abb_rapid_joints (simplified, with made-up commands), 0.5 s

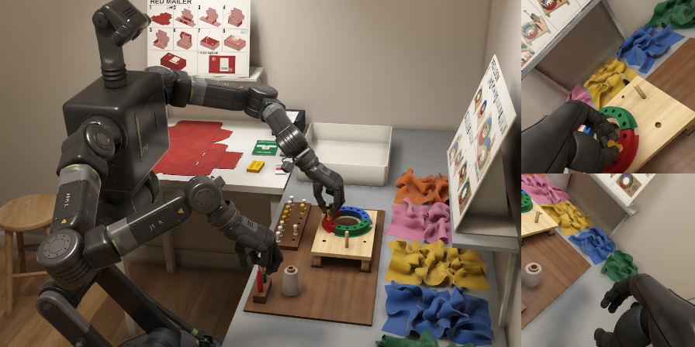R joints 34 67 -22 114 63 -75 22, 455 -351 210, 0 0 -100, 98 18 0, 30, tips 15 24 124, 23 69 126, 6 69 125, -10 40 66, -21 39 59. L joints 72 30 -83 94 39 -69 63, 551 76 115, 3 0 -100, -99 13 -3, 2, tips 16 -37 124, 24 -55 125, 8 -54 125, -10 -43 56, -22 -42 51. Torso joints 332. Base. Camera 767 -1459 1039, -23 86 -46, 97 23 -5
T_ROB_R: MoveAbsJ [34.1,67.3,-22.3,114.2,63.5,-74.6,21.8], v10, fine, tool0;
T_ROB_R: g_MoveTo 29.7;
T_ROB_R: Set_thumb [14.8,24.5,124.2];
T_ROB_R: Set_index [23.4,68.9,125.6];
T_ROB_R: Set_middle [6.3,69.4,125.4];
T_ROB_R: Set_ring [-9.8,39.9,66.0];
T_ROB_R: Set_little [-21.1,38.8,59.3];
T_ROB_L: MoveAbsJ [71.9,29.8,-82.8,94.5,39.5,-69.0,62.9], v10, fine, tool0;
T_ROB_L: g_MoveTo 2.2;
T_ROB_L: Set_thumb [15.8,-37.5,124.2];
T_ROB_L: Set_index [24.0,-55.3,124.7];
T_ROB_L: Set_middle [7.6,-54.0,124.6];
T_ROB_L: Set_ring [-10.3,-42.8,55.7];
T_ROB_L: Set_little [-21.9,-41.6,50.9];
Set_torso [332.1];
Set_base [0.0,0.0,0.0];

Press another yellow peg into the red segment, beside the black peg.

T_ROB_R: MoveAbsJ [34.2,67.2,-22.3,114.2,63.5,-74.7,21.7], v10, fine, tool0;
T_ROB_R: g_MoveTo 29.3;
T_ROB_R: Set_thumb [15.0,24.4,124.2];
T_ROB_R: Set_middle [6.2,68.8,125.4];
T_ROB_R: Set_ring [-9.9,39.8,66.0];
T_ROB_R: Set_little [-21.6,38.8,59.4];
T_ROB_L: MoveAbsJ [71.5,29.5,-83.1,93.9,39.3,-69.0,62.7], v20, fine, tool0;
T_ROB_L: g_MoveTo 0.0;
T_ROB_L: Set_thumb [15.7,-42.3,122.2];
T_ROB_L: Set_index [23.4,-52.0,123.6];
T_ROB_L: Set_middle [7.1,-50.4,123.0];
T_ROB_L: Set_ring [-10.7,-42.3,56.1];
T_ROB_L: Set_little [-21.1,-40.8,51.8];
Set_base [0.0,-0.1,0.0];
